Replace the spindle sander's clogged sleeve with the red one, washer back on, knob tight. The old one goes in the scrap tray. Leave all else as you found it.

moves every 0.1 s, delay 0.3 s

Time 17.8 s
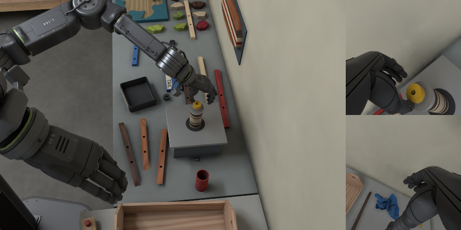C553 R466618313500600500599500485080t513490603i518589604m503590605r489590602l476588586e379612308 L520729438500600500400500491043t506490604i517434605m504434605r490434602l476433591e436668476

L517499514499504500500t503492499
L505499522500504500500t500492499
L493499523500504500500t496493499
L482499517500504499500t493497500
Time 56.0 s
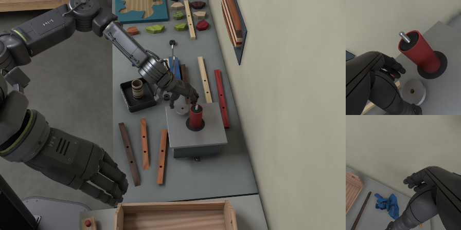C553 R467618313500600500599500485080t513490603i518589604m503590605r489590602l476588586e379612308 L506747449500600500401500484053t512493605i517428606m503429605r489428602l477427592e425682491

Lt500502500i500502500m500499500r500504500l500505500
Lt500495499i500503499m500501499r500505500l500506500
Lt501487498i500506499m500504499
Lt501481497i500508499m500505499r500502500l500502500
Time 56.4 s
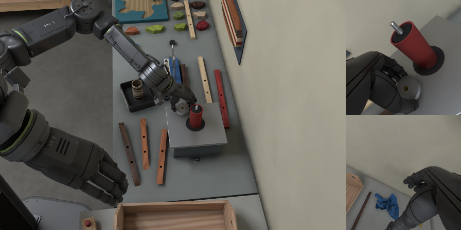C553 R467618313500600500599500485080t513490603i518589604m503590605r489590602l476588586e379612308 L506751449500600500401500484041t513488605i517434606m503435605r489436602l477435592e426683491

Lt501483497i500508499m500505499
Lt501483497i500511499m500508499r500503500l500502500
Li499512498m501509498
Ll500502500
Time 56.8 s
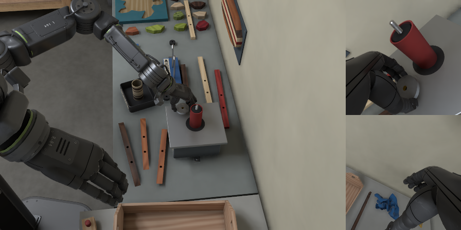C553 R467618313500600500599500485080t513490603i518589604m503590605r489590602l476588586e379612308 L506751450500600500401500484038t513485604i518435605m503435605r489439602l477438592e426683491

Lt501483496i499510498m501508498
hold
hold
L498493499
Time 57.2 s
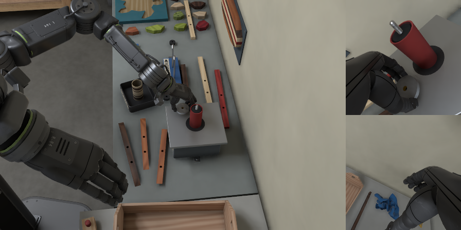C553 R467618313500600500599500485080t513490603i518589604m503590605r489590602l476588586e379612308 L506751450500600500401500484037t513486604i518436605m503436605r489442602l477441592e426683491

L498485499
L499473499
L500463499
L502451497e499480500
L505444493
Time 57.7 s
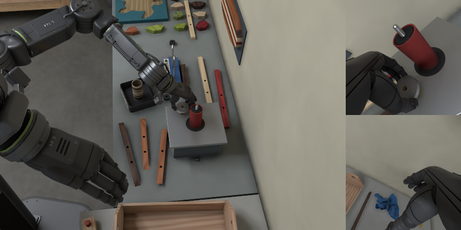C553 R467618313500600500599500485080t513490603i518589604m503590605r489590602l476588586e379612308 L506747449500600500401500484037t513486604i518436605m503436605r489442602l477441592e425682491

L509446487
L514454482
L519471477
L522489474
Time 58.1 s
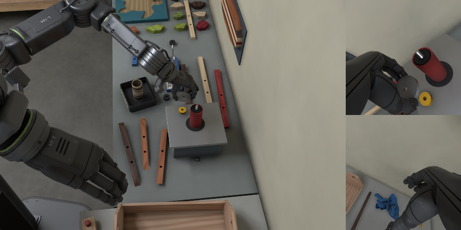C553 R467618313500600500599500485080t513490603i518589604m503590605r489590602l476588586e379612308 L507730448500600500401500484037t513486604i518436605m503436605r489442602l477441592e425675491

L520504476
L515513481
L508511489
hold
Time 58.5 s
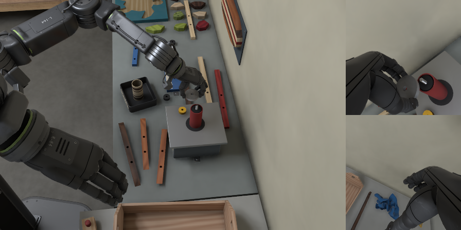C553 R467618313500600500599500485080t513490603i518589604m503590605r489590602l476588586e379612308 L515724440500600500401500484037t513486604i518436605m503436605r489442602l477441592e432673483

hold
hold
hold
hold
